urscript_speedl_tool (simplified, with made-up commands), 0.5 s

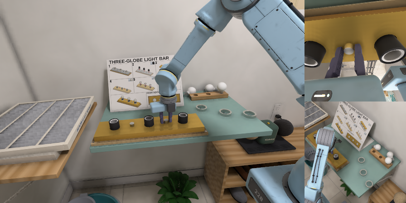R 51 378 595, 1 100 0, 98 0 20, 26. Camera 432, -3 43 90, 100 6 0

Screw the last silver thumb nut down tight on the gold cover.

speedl(in_tool([0.001, -0.003, 0.000, 0.00, 0.00, -0.04]), a=5)
rq_move(254)
